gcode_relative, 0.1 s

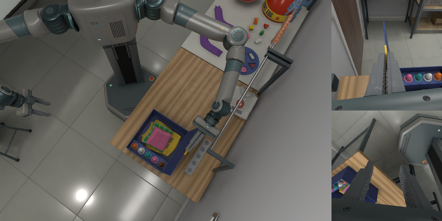R 420 -408 383, 0 34 -94, -100 1 0, 51. L 764 291 414, 55 -66 -52, -69 -71 17, 4. Base. Camera 907 132 1586, -29 7 -95, 18 98 1

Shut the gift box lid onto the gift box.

T2 G91 G1 X-4.8 Y-4.2 Z1.1 A0.9 B-1.0 C0.0 S4.8
